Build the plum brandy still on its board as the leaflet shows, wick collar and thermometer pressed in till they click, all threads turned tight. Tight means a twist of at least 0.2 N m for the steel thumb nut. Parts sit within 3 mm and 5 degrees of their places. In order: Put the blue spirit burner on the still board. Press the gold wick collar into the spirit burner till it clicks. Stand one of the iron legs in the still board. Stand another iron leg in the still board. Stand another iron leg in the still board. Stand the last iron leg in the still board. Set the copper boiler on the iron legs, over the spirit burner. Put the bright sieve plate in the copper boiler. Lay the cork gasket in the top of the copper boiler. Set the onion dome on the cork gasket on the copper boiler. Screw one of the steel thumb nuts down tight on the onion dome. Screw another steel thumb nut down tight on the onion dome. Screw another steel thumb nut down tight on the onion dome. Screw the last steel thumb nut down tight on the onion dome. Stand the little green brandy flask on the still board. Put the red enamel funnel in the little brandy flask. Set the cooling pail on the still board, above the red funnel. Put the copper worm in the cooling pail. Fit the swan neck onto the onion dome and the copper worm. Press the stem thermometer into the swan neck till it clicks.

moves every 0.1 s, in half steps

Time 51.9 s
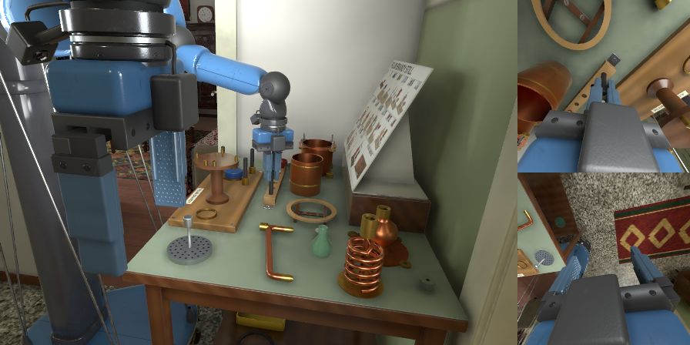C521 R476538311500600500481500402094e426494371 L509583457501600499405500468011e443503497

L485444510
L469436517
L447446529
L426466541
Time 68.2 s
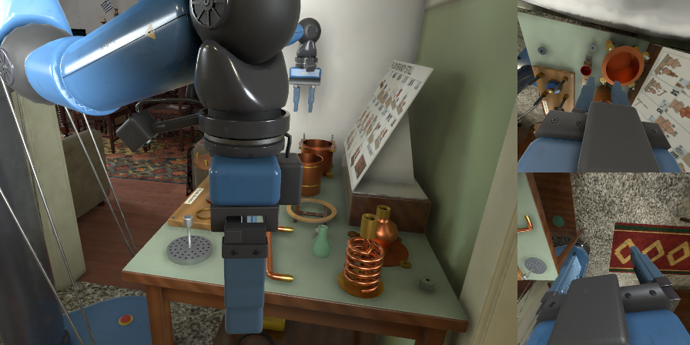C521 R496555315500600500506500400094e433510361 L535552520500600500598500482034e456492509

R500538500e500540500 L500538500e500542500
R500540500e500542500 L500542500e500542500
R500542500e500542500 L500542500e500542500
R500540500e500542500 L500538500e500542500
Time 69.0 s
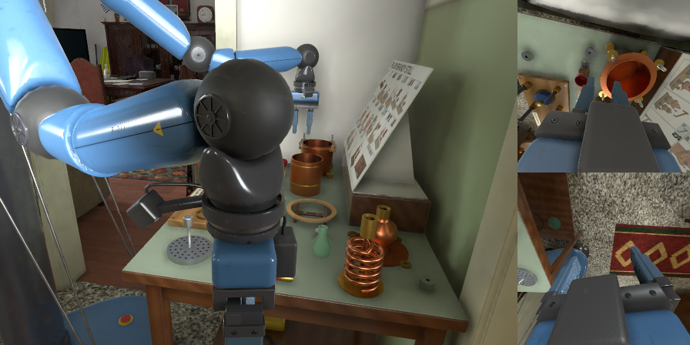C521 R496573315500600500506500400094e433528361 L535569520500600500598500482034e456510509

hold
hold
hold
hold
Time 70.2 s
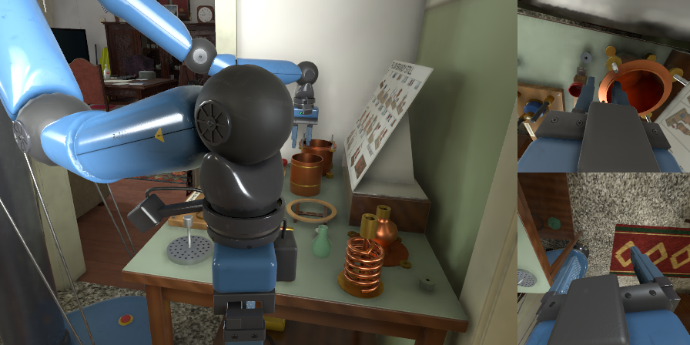C521 R496573315500600500506500400094e433530361 L536581520500600500598500481034e457510508

hold
hold
L498498502500500500466
hold
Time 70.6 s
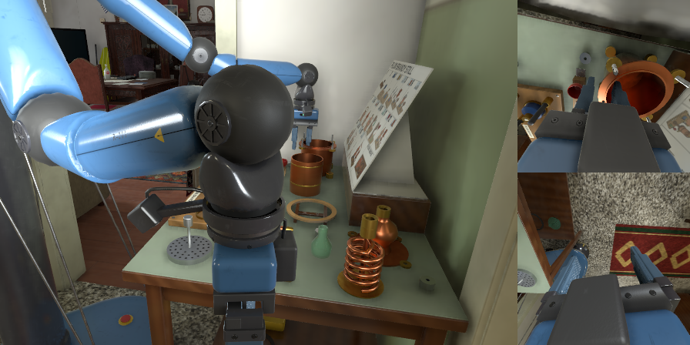C521 R496573315500600500506500400094e433530361 L536582520500600500598500481034e457510508

L500500500
hold
hold
hold
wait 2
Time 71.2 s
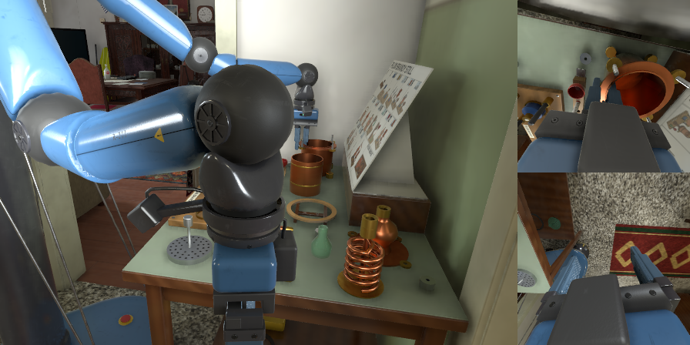C521 R496573315500600500506500400094e433530361 L536582520500600500598500481015e458510508

R500496500 L500496500
R500488500e500488500 L500486500e500486500
R500474500e500472500 L500472500e500470500
R498460500e500462500 L502454500e498462500
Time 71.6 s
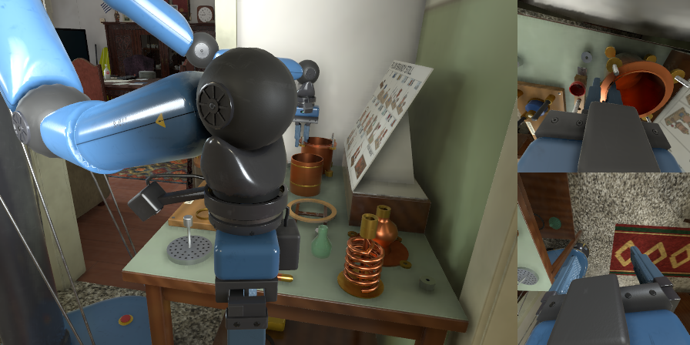C521 R497569315500600500506500400094e433527361 L536579520499600501598501481015e458506508

R496450499e500460500 L500442500e494466501
R496448499e500458500 L498440500499500496500e494468501
R498452500e500456500 L498446500e496464501
R498456500e500456500 L500454500e498458500
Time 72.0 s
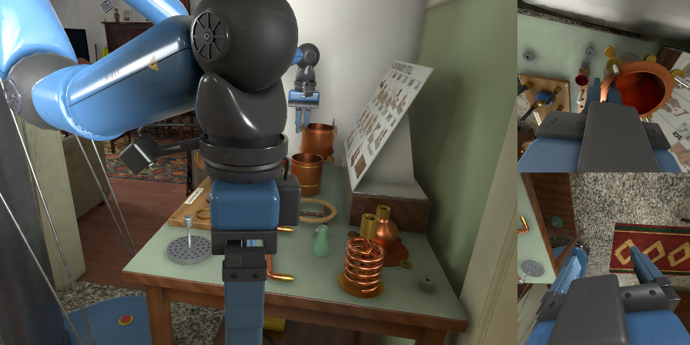C521 R496558315500600500506500400094e433517361 L535567520500600500598500481015e457498509

R500456500e500456500 L502454500e500456500
R500456500e500456500 L500450500e500458500
R498454500e500456500 L500448500e498458500
R496456499e500458500 L498452500e500458500
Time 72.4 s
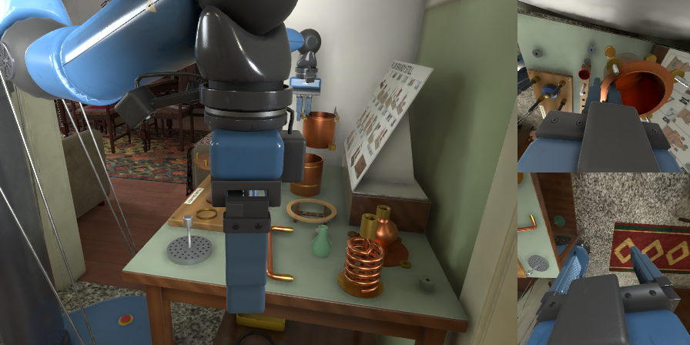C521 R497548315500600500506500400094e433507361 L536557520500600500598500481015e457488509

R498456500e500458500 L498454500e500458500
R498456500e500458500 L500452498e500458500
R498460500e500458500 L500456498e500458500
R498470500e498460502 L500466500e502456500
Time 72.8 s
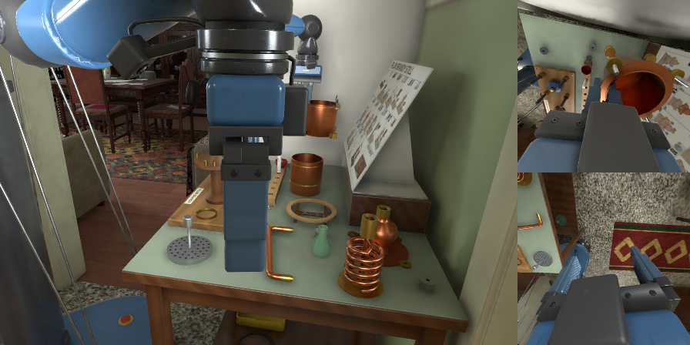C521 R496539315500600500506500400094e433498361 L536548520500600500598500481015e457478508

R498484500 L500480500e502474500
L500490500e500496500
Le498508500
hold
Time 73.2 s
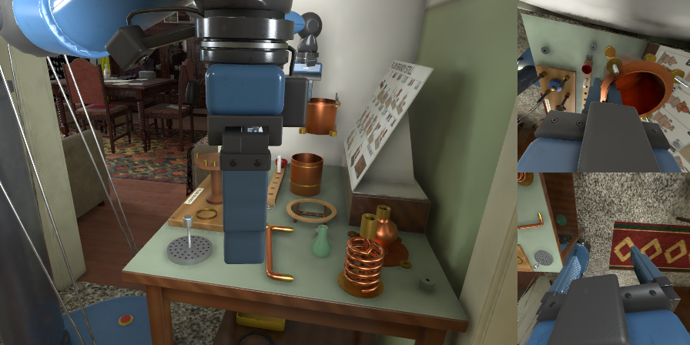C521 R496538315500600500506500400094e433494361 L536547520500600500598500481015e458474509

hold
hold
L479494491
L456494481
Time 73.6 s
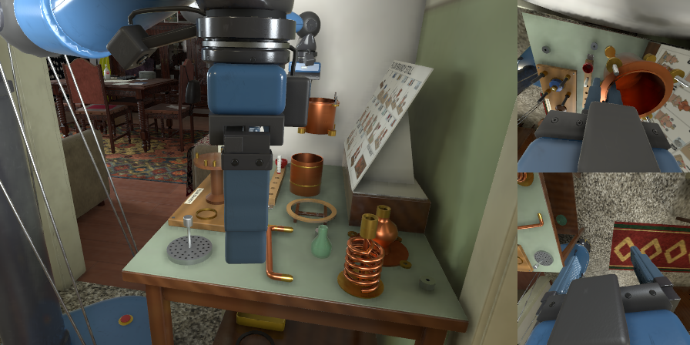C521 R497538315500600500506500400094e433494361 L533547519500600500598500481015e456477508

L431498472
L416496465
L407496460
L407496460
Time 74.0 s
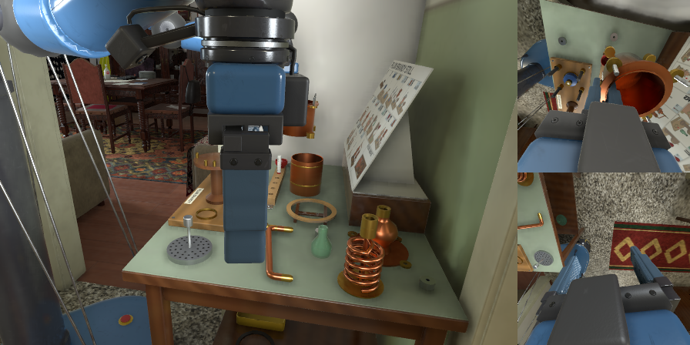C521 R496538315500600500506500400094e433494361 L515547511500600500598500481015e437494504

L407498462
L407500460
R500498500 L407500460
L407502460
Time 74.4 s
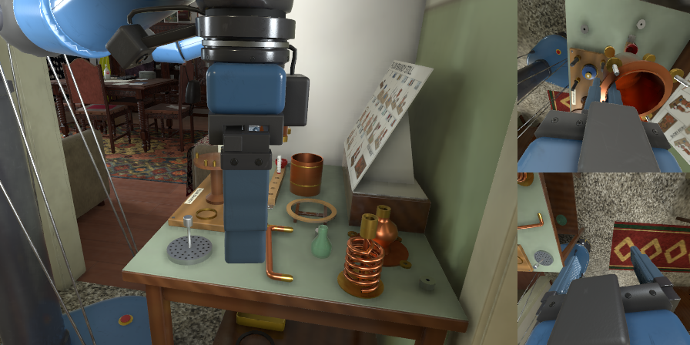C521 R497538315500600500506500400094e433494361 L494548503500600500598500481015e418504500

L407502460
L409504462
L416506465
L428510469
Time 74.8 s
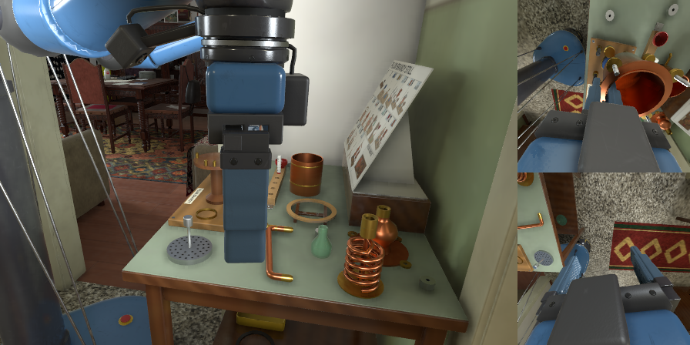C521 R496538315500600500506500400094e433494361 L475549495500600500598500481015e399508498

L449512478
L470514487
L487508492
L496500497
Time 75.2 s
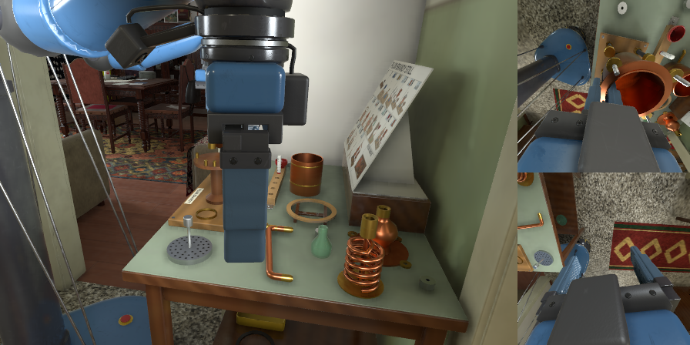C521 R496538315500600500506500400094e433494361 L469552492500600500598500481015e391509498

hold
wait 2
R498500500
R498502500 L500498500
hold
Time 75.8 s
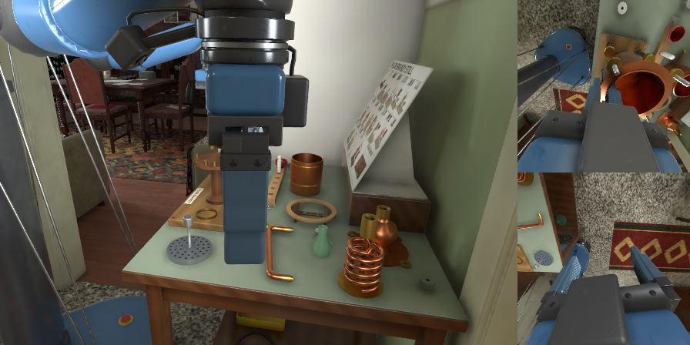C521 R496539315500600500506500400094e433494361 L469553492500600500598500481015e391509498

hold
hold
L500508498499500494500
L501520496499500492500
L498524498
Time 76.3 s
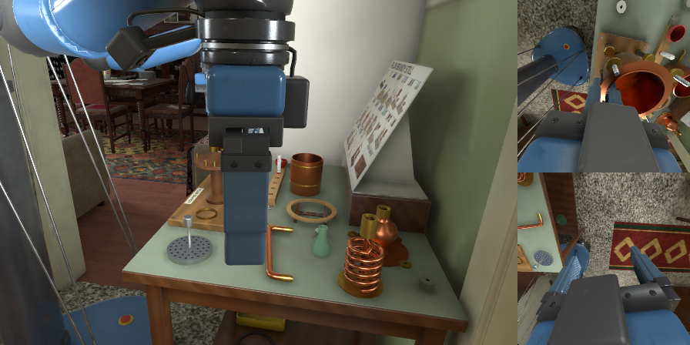C521 R496539315500600500506500400094e433494361 L469555492502600500598498481015e389509498

L502520498499500496500
L502518500
L500516500
L498508500
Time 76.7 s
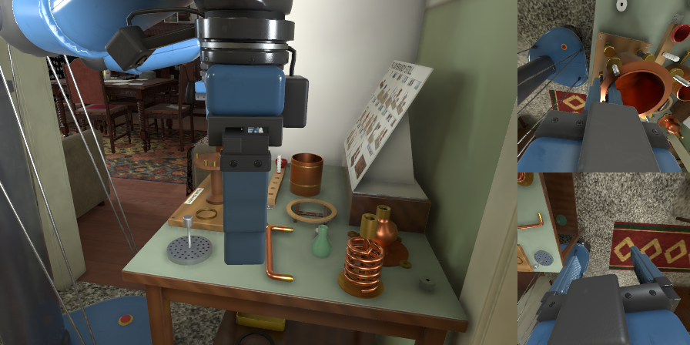C521 R496539315500600500506500400094e433494361 L469560492503600499598497481015e388509498

hold
hold
L500498500500500498500
L500502500500500500512
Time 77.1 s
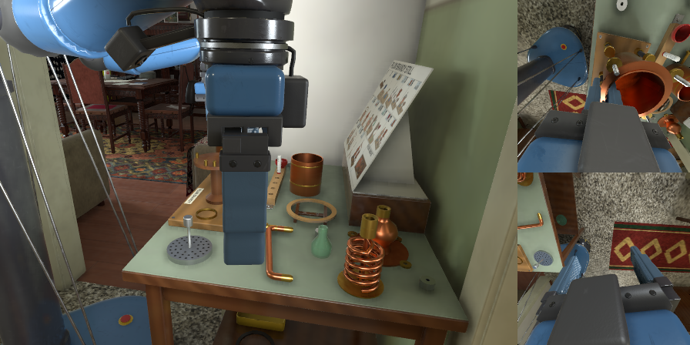C521 R496539315500600500506500400094e433494361 L469561492503600499598496481015e388509498

hold
hold
hold
R499500504 L500496500
